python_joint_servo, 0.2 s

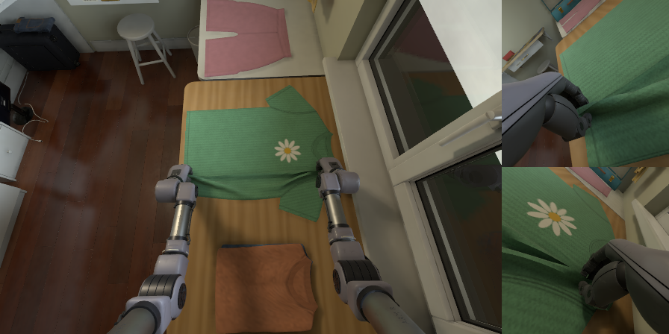R joints 12 5 61 8 -36 -5, 531 -316 14, 0 0 -100, 100 1 0, 3, tips 16 45 119, 22 62 123, 5 63 123, -12 63 122, -32 64 109. L joints 9 -2 64 -4 -36 3, 521 254 14, 0 0 -100, -100 -2 0, 1, tips 17 -46 118, 22 -61 123, 5 -63 123, -12 -64 122, -32 -64 109. Torso joints 674. Base. Camera 216 -2 922, 36 -1 -93, -4 -100 0
right.servo_j([0.213, 0.090, 1.068, 0.146, -0.634, -0.087])
right.gripper.move(0.003)
right.move_thumb(0.016, 0.045, 0.119)
right.move_index(0.022, 0.062, 0.123)
right.move_middle(0.005, 0.063, 0.123)
right.move_ring(-0.012, 0.063, 0.122)
right.move_little(-0.032, 0.064, 0.109)
left.servo_j([0.163, -0.036, 1.122, -0.070, -0.636, 0.055])
left.gripper.move(0.001)
left.move_thumb(0.017, -0.046, 0.118)
left.move_index(0.022, -0.061, 0.123)
left.move_middle(0.005, -0.063, 0.123)
left.move_ring(-0.012, -0.064, 0.122)
left.move_little(-0.032, -0.064, 0.109)
torso.move(0.674)
base.move(0.000, 0.000, 0.000)

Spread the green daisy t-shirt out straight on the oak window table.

right.servo_j([0.212, 0.090, 1.060, 0.147, -0.630, -0.088])
right.gripper.move(0.000)
right.move_thumb(0.016, 0.045, 0.120)
right.move_index(0.022, 0.056, 0.123)
right.move_middle(0.005, 0.060, 0.123)
right.move_ring(-0.012, 0.059, 0.122)
right.move_little(-0.030, 0.060, 0.109)
left.servo_j([0.162, -0.036, 1.113, -0.071, -0.631, 0.056])
left.gripper.move(0.000)
left.move_thumb(0.017, -0.047, 0.119)
left.move_index(0.022, -0.057, 0.122)
left.move_middle(0.005, -0.060, 0.123)
left.move_ring(-0.012, -0.060, 0.122)
left.move_little(-0.031, -0.061, 0.109)
